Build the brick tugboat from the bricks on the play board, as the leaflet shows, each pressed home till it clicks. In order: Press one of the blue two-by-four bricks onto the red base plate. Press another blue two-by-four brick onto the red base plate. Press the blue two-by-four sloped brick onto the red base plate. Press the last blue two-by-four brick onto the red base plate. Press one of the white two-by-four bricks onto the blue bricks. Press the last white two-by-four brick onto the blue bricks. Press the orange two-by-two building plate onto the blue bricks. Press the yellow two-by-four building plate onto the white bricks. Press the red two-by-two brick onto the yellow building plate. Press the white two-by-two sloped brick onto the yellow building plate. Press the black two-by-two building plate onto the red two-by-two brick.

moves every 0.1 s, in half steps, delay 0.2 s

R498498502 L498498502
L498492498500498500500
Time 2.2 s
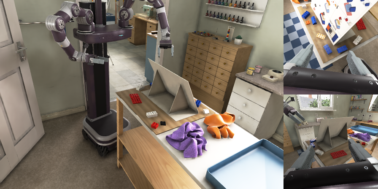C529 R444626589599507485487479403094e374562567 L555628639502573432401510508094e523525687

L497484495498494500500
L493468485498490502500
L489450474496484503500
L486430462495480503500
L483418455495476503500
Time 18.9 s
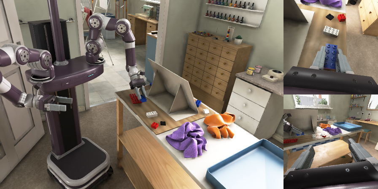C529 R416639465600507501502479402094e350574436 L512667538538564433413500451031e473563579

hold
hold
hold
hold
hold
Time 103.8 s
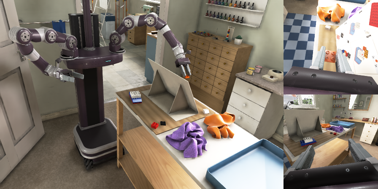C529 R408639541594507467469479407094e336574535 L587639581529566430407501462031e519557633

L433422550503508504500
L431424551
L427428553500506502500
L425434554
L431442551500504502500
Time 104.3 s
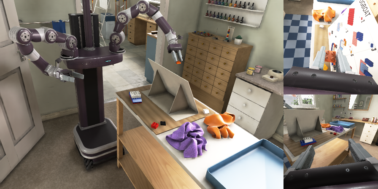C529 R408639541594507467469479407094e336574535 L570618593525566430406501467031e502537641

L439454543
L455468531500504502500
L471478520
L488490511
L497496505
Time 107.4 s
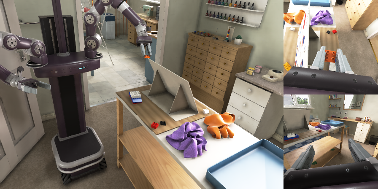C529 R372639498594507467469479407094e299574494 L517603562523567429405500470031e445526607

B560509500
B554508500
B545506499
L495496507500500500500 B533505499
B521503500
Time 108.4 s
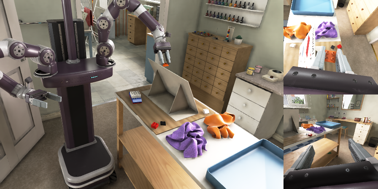C529 R396639468594507467469479407094e324574462 L541603533523567429405500470031e472526574

hold
hold
hold
hold
hold
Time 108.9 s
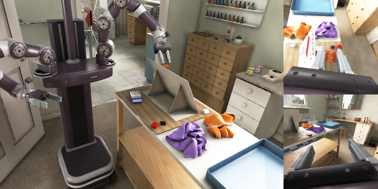C529 R396639468594507467469479407094e325574462 L541604532522567429405500470031e472526574

L491508504500502500500
L479518508500504500500
L464530513500508500500
L449542520502510502500
L436556527502510502500
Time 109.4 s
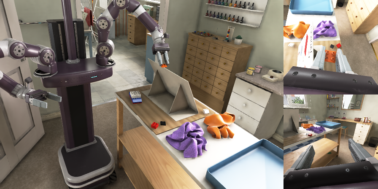C529 R396639468594507467469479407094e325574462 L538606533521567429404500472031e471526574

L427564533502510502500e500506512
L426568539500508500500e507508517
L427568543500506500500e515510524
Re500500502 L430568547498502500500e524514530
L435566550496500501500
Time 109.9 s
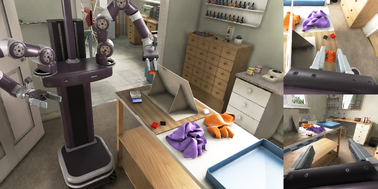C529 R396639468594507467469479407094e325574462 L521622541516567427402501479031e471528577

L440566555496498501500
L445568560496496501500
L451572561496496501500
L458574564498496500500
L466578562500496500500
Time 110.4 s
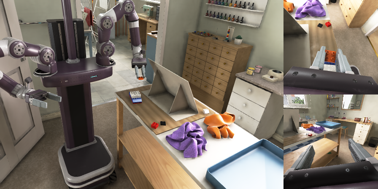C529 R396639468594507467469479407094e325574462 L505639555518563425403500477031e478535589

L471582559502496502500
L479580549504496501500
L484570540
L489552527504498501500
L495536515
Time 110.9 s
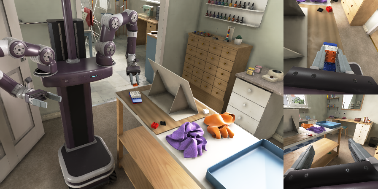C529 R396639468594507467469479407094e325574462 L497659570521562425403500474031e483553610

L497518507
L498506502502500502500
hold
hold
hold
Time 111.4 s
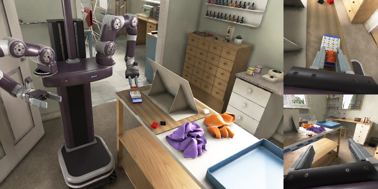C529 R396639468594507467469479407094e325574462 L496666573520564426404500473031e483560615

hold
L504500497
hold
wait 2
L499504504
L497510507498500502500
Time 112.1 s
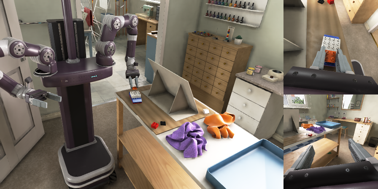C529 R396639468594507467469479407094e325574462 L497666572520564426404500473031e484560615

L497520507
L497530505498500502500
L498530502
L500524500500500502500
L500514498
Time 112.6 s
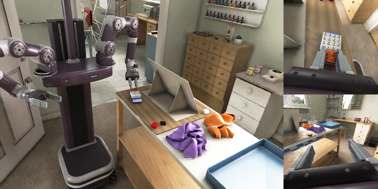C529 R396639468594507467469479407094e325574462 L496671574519563425404498474031e485565617

L499508496
hold
L502502500
hold
hold
hold
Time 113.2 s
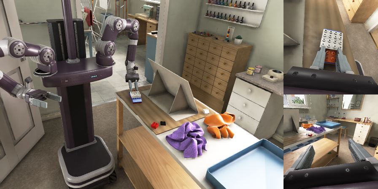C529 R396639468594507467469479407094e325574462 L496674573519564425404497473031e486569618

L502502500
L502506500
L500510500
L500512500502500500500
L502512500
L502510500504500501500
L502512500
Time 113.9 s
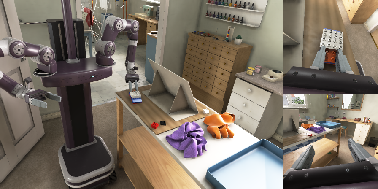C529 R396639468594507467469479407094e325574462 L496675573519563425404498473031e486570619

hold
hold
L500506500502500502500
L500502500500500500500
L500500502
L500500502500500500510
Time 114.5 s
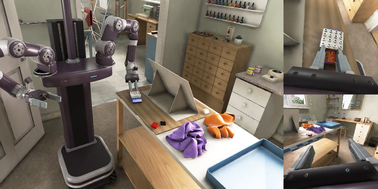C529 R396639468594507467469479407094e325574462 L496675573520564426404498473031e486570618

L500500500502500500509
L500500500
hold
L500498500
L500492502
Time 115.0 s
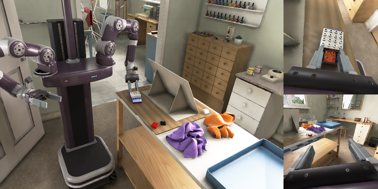C529 R396639468594507467469479407094e325574462 L496675574520564426404499473040e485569618

L499480506
L500462510500496500500
L503442514502492502508
L507422513502488502500
L511406512502484502500
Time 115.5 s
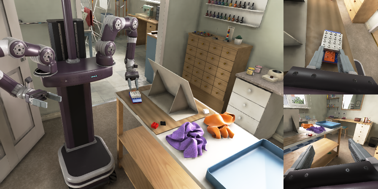C529 R396639468594507467469479407094e325574462 L496669575521564427404499471040e484565618

L518394507504478501500
L523392502505476503500
L528390498503474504500
L530390498502474502500
L534392495502474502500
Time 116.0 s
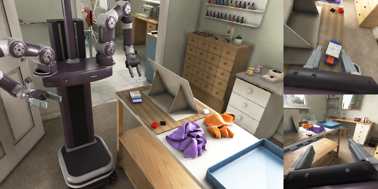C529 R396639468594507467469479407094e325574462 L500644577533569435411499454048e472540605

L539394492505472503500
L549400490505470505500
L560410492505470505500
L573428498505470505500
L588446503505470505500
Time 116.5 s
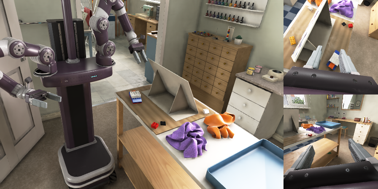C529 R396639468594507467469479407094e325574462 L510617576545573449426499433048e453522580

L600470511503472504500
L608490519502474502500
L610508529502476500500
L606522532500478500500
L601536535500480500500
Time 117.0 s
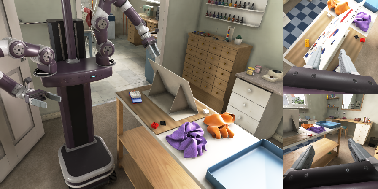C529 R396639468594507467469479407094e325574462 L534608578552577465445499417048e453520577

L595548536502482502500
L585562536505484505500
L574574534505488507500
L564586532508490511500
L551594533509492513500
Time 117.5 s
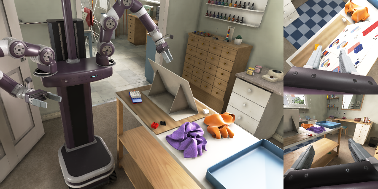C529 R396639468594507467469479407094e325574462 L558620587554580474458499409048e477526585

L540600529509494515500
L534604526507496517500
L529606523507496517500
L525604524509496516500
L520598518509494515500
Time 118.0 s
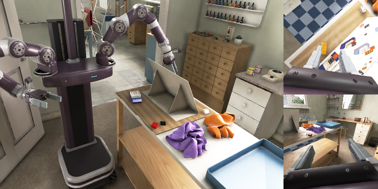C529 R396639468594507467469479407094e325574462 L570646594543589482463499407048e499542591

L515582513506494511500
L510560508504496507500
L507536505503496505500
L502520502
hold
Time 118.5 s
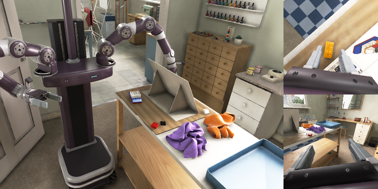C529 R396639468594507467469479407094e325574462 L575667598533594488466500406048e513559593

hold
hold
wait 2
L496498501
hold
hold
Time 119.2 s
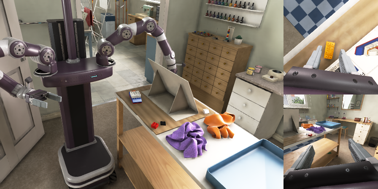C529 R396639468594507467469479407094e325574462 L575669598532594489467500406048e514561593

hold
L500508500
L502520500
L504536499
L504546499
L504542499
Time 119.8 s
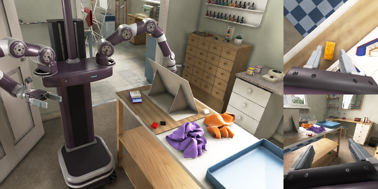C529 R396639468594507467469479407094e325574462 L575671598532594489467500405048e515563593

L504534499
L502522500
L502512500
hold
hold
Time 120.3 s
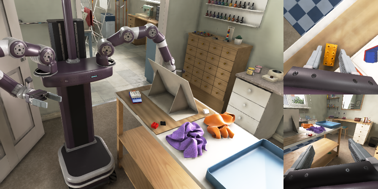C529 R396639468594507467469479407094e325574462 L576681598532594489467500406048e518571594

hold
L498498500500498500460
L498498500500498500460
L498500500500500500460
hold
hold
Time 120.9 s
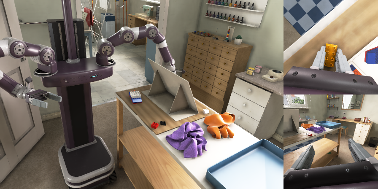C529 R396639468594507467469479407094e325574462 L576681598532594489468500405031e518572594

hold
L500490500
L498478500
L496458499500502498500
L491440498500506500500
L487418495500510500500
L478404492500514500500
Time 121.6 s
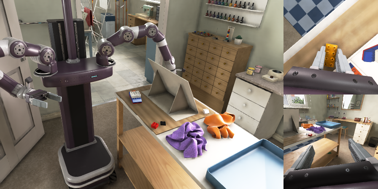C529 R396639468594507467469479407094e325574462 L576677598533594489467500405031e517568594

L469394490500516500500
L463392489498518502500
L461394487498520502500
L458394486498520502500
L458396484498520502500
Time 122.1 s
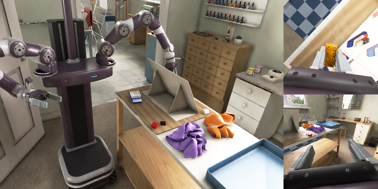C529 R396639468594507467469479407094e325574462 L570653596532594485456501410031e507549591

L456394482498520502500
L451398481498522500500
L447400480498522502500
L442410473500522502500
L434420466500522502500
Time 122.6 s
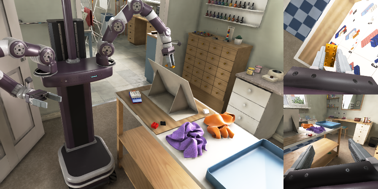C529 R396639468594507467469479407094e325574462 L559626592529593480441501419031e489532587

L424442458500524502500
L416460449501526504500
L411484442499528504500
L408500439498528502500
L411520442498528502500
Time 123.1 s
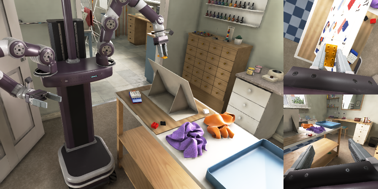C529 R396639468594507467469479407094e325574462 L541608582524594475426502433031e469521580

L416538449498526502500
L425560460498524502500
L434578468498520500500
L445592478498516500500
L452598483498514500500
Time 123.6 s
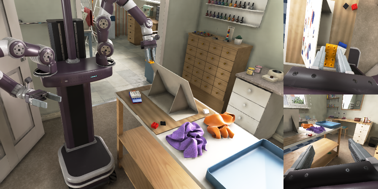C529 R396639468594507467469479407094e325574462 L519616568517594470412501452031e457519576

L457600488500512500500
L459604490502512500500
L462604491502510502500
L462604493502510502500
L469592496502510500500
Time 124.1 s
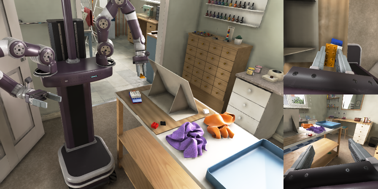C529 R396639468594507467469479407094e325574462 L507641563513594467407500464031e470526578

L475580497500510498500
L485556497500508498500e515552503
L492536500e516530501
L498518500500502500500e510512500
L500504500
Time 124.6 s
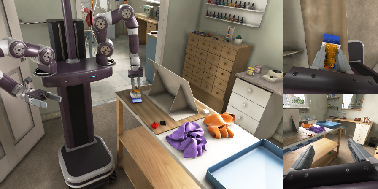C529 R396639468594507467469479407094e325574462 L500664561510594467404500472031e479543579

hold
hold
hold
hold
L502500502
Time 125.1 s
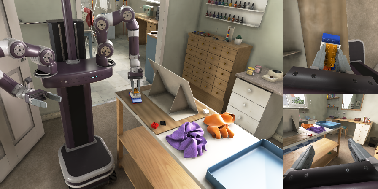C529 R396639468594507467469479407094e325574462 L499667561509594467404500473031e480545579

hold
L502500502
hold
L500500500
hold
L500502500
L500506500502500498500
